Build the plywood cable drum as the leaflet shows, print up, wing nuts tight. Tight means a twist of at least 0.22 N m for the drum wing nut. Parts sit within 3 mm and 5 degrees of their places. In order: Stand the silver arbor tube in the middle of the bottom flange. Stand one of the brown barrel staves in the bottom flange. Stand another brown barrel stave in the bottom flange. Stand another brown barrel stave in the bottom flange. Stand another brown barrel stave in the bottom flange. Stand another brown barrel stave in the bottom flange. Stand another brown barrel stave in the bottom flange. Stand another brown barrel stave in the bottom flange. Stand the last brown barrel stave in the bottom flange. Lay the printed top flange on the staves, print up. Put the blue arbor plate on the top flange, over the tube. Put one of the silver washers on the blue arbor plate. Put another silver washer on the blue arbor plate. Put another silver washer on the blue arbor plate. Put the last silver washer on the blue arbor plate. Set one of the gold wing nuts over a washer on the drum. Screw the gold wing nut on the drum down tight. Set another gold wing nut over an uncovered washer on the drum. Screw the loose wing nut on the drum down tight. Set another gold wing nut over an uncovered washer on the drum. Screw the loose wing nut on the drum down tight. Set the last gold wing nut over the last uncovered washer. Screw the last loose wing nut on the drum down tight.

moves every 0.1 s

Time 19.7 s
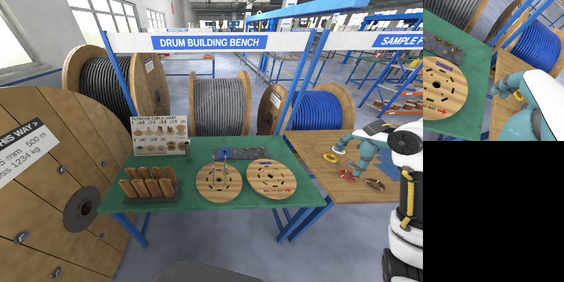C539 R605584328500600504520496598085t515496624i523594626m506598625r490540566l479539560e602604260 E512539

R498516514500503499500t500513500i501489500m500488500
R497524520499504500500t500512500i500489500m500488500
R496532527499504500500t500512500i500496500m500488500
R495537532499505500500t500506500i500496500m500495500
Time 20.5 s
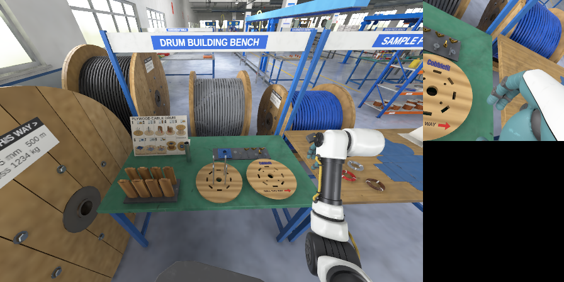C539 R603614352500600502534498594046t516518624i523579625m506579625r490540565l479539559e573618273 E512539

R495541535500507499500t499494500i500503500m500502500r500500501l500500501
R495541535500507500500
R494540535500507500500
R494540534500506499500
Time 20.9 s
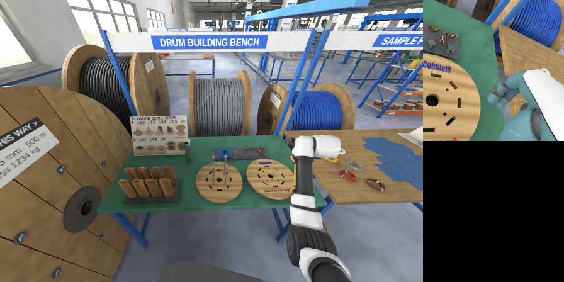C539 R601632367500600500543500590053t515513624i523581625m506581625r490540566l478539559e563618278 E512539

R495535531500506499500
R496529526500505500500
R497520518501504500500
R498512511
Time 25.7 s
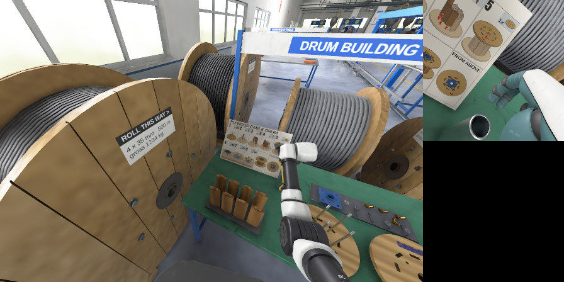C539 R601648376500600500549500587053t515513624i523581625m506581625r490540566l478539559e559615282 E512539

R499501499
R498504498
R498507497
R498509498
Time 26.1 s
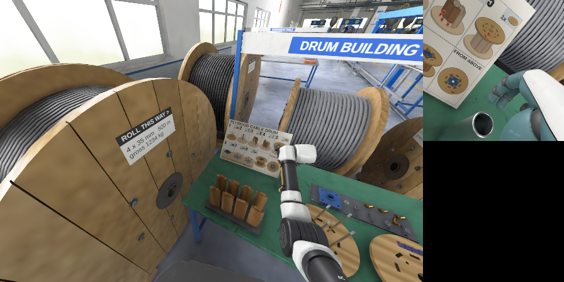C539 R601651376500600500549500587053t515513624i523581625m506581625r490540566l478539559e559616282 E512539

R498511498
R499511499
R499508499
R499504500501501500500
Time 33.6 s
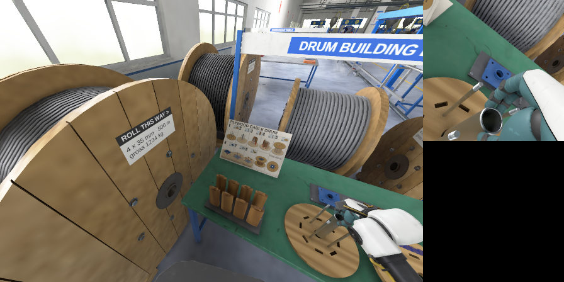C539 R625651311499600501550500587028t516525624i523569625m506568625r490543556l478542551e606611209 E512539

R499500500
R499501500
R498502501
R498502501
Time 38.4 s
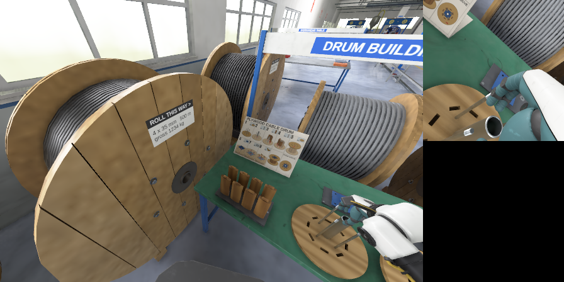C539 R626644311499600501550500587044t515517624i523577626m506577625r490540566l479539560e612600209 E512539

B462484546
R498499503 B469487538
B478491528
B488495515
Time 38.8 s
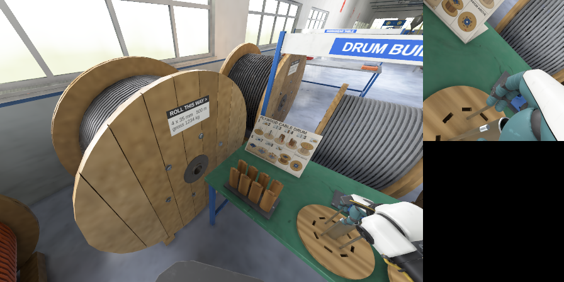C539 R625644312499600501550500587044t515517624i523577626m506577625r490540566l479539560e611602211 E512539

hold
hold
hold
hold
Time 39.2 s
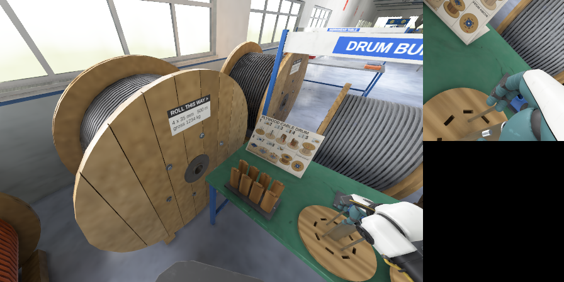C539 R626644311499600501550500587044t515517624i523577626m506577625r490540566l479539560e612602208 E512539

hold
hold
hold
hold
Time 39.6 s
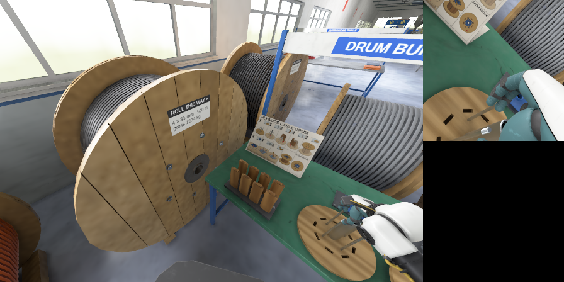C539 R626644311499600501550500587044t515517624i523577626m506577625r490540566l479539560e612601209 E512539

hold
hold
Rt500497501i500504501m500495498
Rt500488502i498514502m499480487
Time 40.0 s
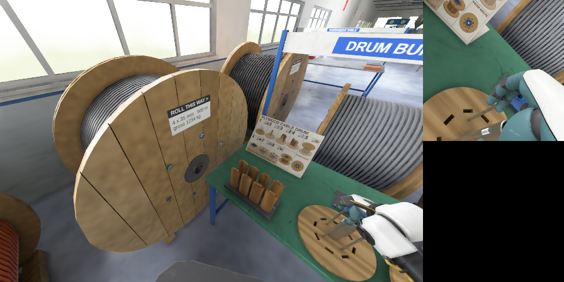C539 R626644311499600501550500587046t515515625i523579626m506573624r490540566l479539560e612601208 E512539

Rt500478500i495522500m499472471
Rt500476498i493523497m500474458
Rt500482497i494515496m501488465
Rm501496483
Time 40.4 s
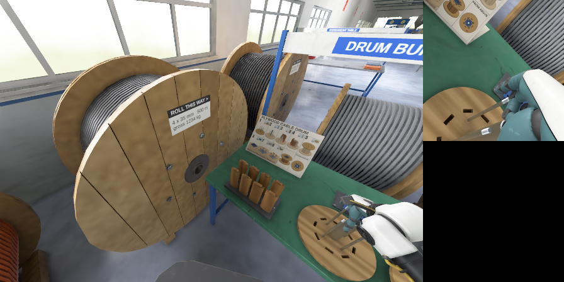C539 R626644311499600501550500587070t515489624i516604624m506544579r490540566l479539560e612601208 E512539

Rm500499494
Rm500500497
Rm500500497
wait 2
Rt500501500i500498501
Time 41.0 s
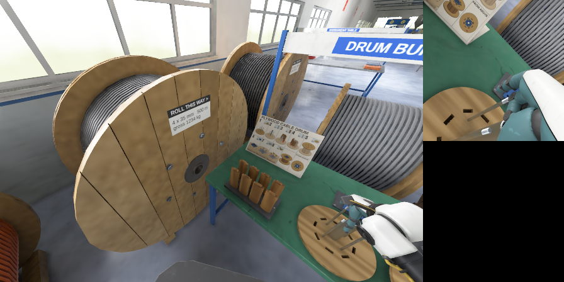C539 R626644311499600501550500587072t515488623i515606623m506543575r490540566l479539560e612601208 E512539

R497499504500504500500t500512501i500483499
R493499507500508500500t500512501i500482498
R489500513501513501500t500513499i500486495
R486500516501517501500t500511493i501487484
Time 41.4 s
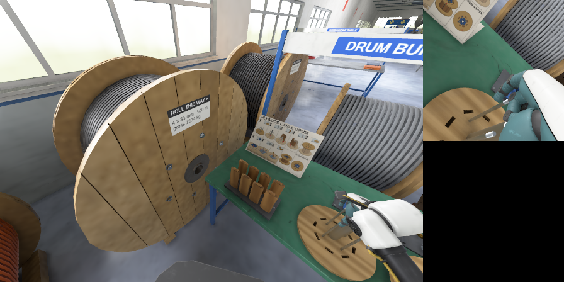C539 R623644314498600502559500581050t515500624i515587622m506543575r490540566l479539560e603614215 E512539

R482500519501521501500t501513486i501489486
R480500522501524501500t501511485i501491490
R478501524501526501500t501512489i500498497
R476501526502530501500t500505495i500496500
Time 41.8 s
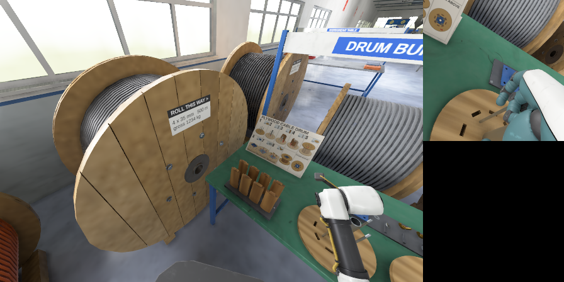C539 R616645322497600505582500557028t516516608i516575608m506543575r490540566l479539560e578633237 E512539

R474501528502533501500i500497500
R472501529502535500500t500501499i500499499
R472501529503535499500t501507498i501495498m500500498r500500498l500500499
R471501529503534499500t500501500i500498500m500500499r499500500l501500500
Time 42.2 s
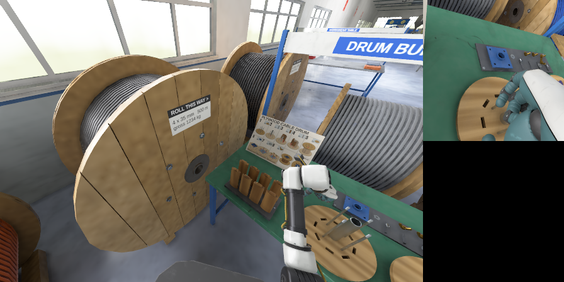C539 R605646334499600510599500511022t516520606i517572607m506543574r490540566l479539559e554633260 E512539

R471501529503534499500t500505499i501494499m500500498r500500498l500500499
R470500529503534499500t500499501i500502501m500500501r500500501l500500501
R470501529503534499500
R471504526503532499500i499504501
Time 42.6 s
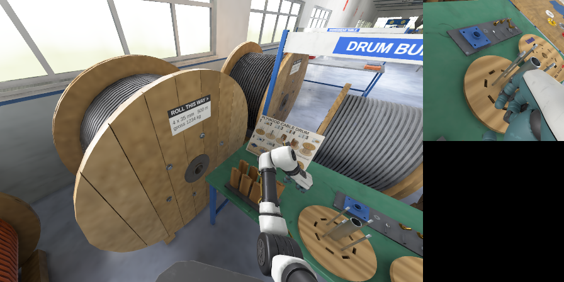C539 R593647347506599513593500462020t517522606i517570607m506543574r490540566l478539560e542622277 E512539

R473507523503529499500
R478510517502523499500
R485511511501516499500
R491511505501508500500
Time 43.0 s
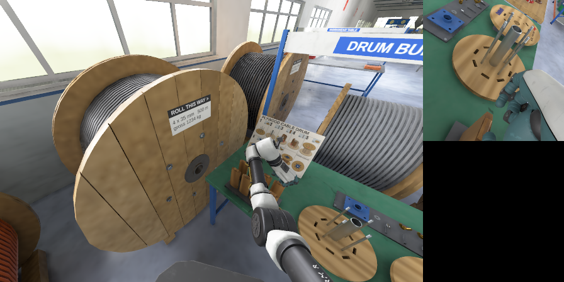C539 R585651355512599512575499433021t517522607i517572608m506543574r490540566l478539560e540610288 E512539

R496509501
R499505499
R499501499
hold
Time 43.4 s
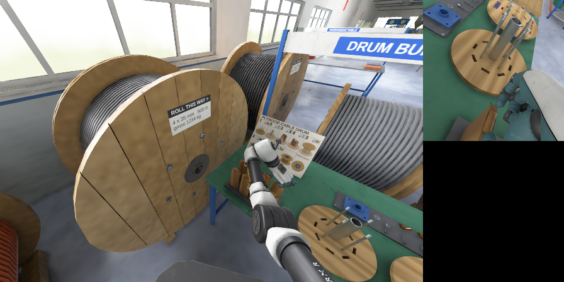C539 R584654355512599512573500432021t517522607i517572608m506543574r490540566l478539560e540609289 E512539

hold
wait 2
R499498498
hold
R499498498
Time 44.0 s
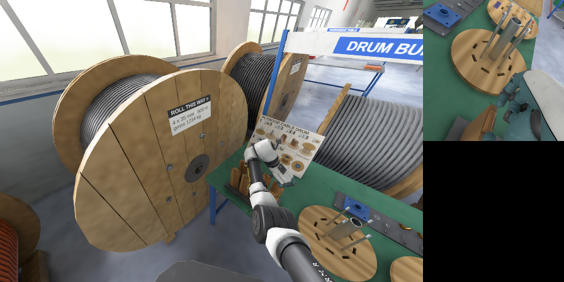C539 R584654355512599513573500432021t517522607i517572608m506543574r490540566l478539560e540609289 E512539

hold
hold
R499500498
R499503497
R499507497
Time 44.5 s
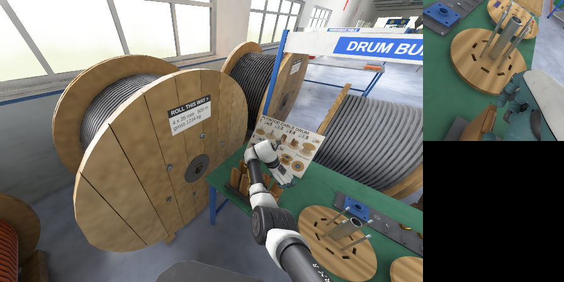C539 R584655355512599513573500432021t517522607i517572608m506543574r490540566l478539560e540610288 E512539

R499508498
R499507498
R499505499
hold
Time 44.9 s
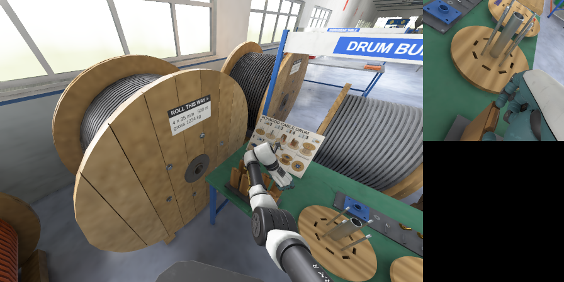C539 R584658355512598513573500432021t517522606i517572608m506543574r490540566l478539560e540611288 E512539

hold
Rt501505500i501495500
hold
R499499499i500495500
Rt500502500i499500500
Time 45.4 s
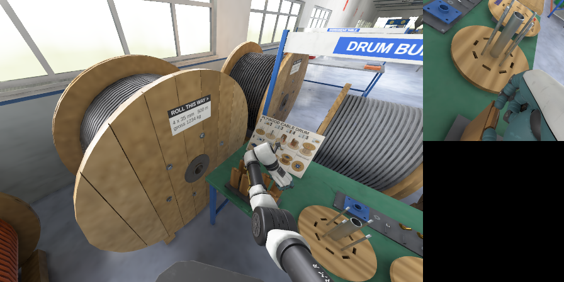C539 R584658355512599513573500432015t517526606i517568608m506543574r490540566l478539560e540611288 E512539

Rt499499500i500498499
Rt500505498i502492497m500500498r500500498l501501498
Rt501511496i503486494m500500497r500500497l501500497
Rt501513495i502486494m500500497l501500497
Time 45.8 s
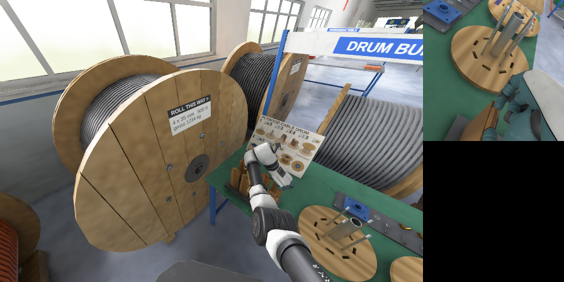C539 R584658354512599513573500432014t517526606i518566607m506544572r490540564l479539558e540611288 E512539

Rt501515494i502485493m500500497r500500497l501500497
Rt501516494m500500497r500500497
Ri503484493m500500497l500500498
Rm500500497r500500497l500500498
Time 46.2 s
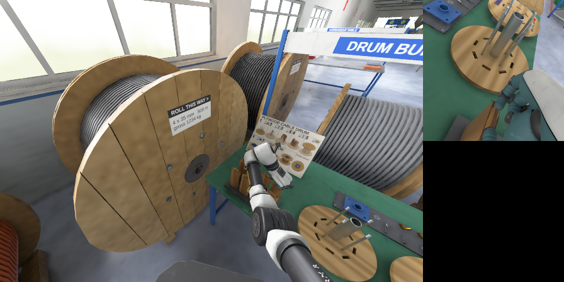C539 R584658354512599513573500432014t517526606i517567608m506544568r490540561l479539555e540611288 E512539

hold
Rm500500497r500501497l500501498
R499497499
R499494499m500500497r500501498l500501498
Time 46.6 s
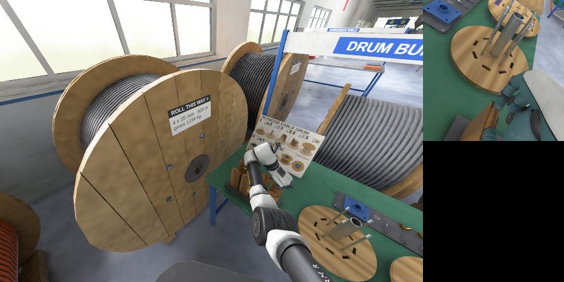C539 R584658354511599513573500432014t517526607i517566608m506544565r490541558l479540553e540611288 E512539

R499490499t501514494i503486493m500501498
R499485499t501513494i502487493r500501499l500501499
R499486499m500501499l500501499
R499489499t501514494i502486493r499501499
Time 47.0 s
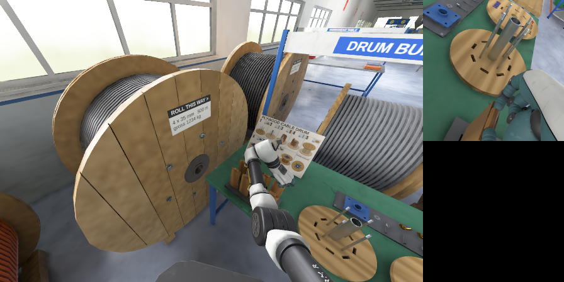C539 R584653354512599513573500432015t518526607i517566608m506545563r490542557l478541551e540611288 E512539

R502493498500498499500t501516493i503485492r499501499
R508493497500495499500
R516495494500490500500
R526495491501483500500
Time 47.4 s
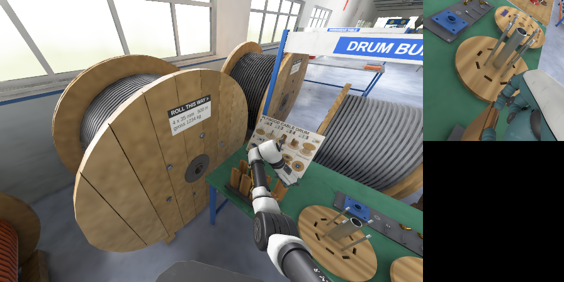C539 R589652353510599514580500440015t518526607i517566608m506545563r490542556l478542551e541613286 E512539

R535497488501477500500
R543498485500472500500
R548498484500469500500
R549498483500467500500
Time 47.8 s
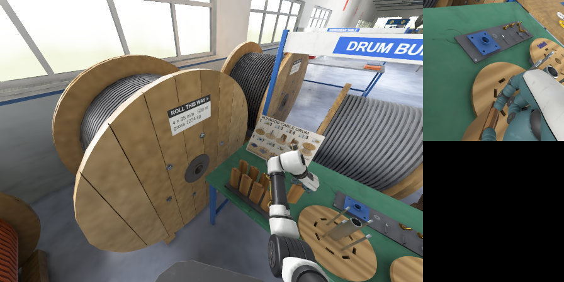C539 R608652347503598517598501478015t518526607i517566608m506545563r490542556l478542551e551624274 E512539

R550498483501466500500
R549498483501466500500
R549498484500466500500
R549498484500466500500
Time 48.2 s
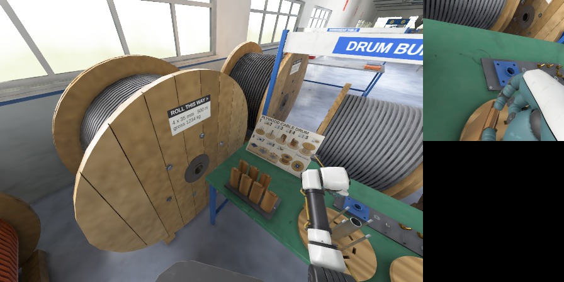C539 R628652341494598517596501527015t518526607i517566608m506545563r490542556l478542551e572629258 E512539

R550498483500466500500
R549498483500467500500
R547498482501467501500
R545498480500466501500
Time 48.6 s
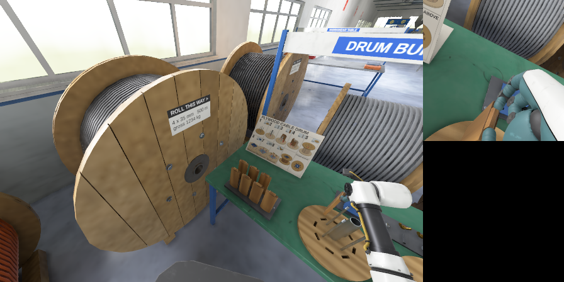C539 R648652334486598511572502570015t518526607i517566608m506545563r490542556l478542551e596620243 E512539

R542498476500467501500
R536498473501468501500
R528499468500469501500
R521498464500469500500
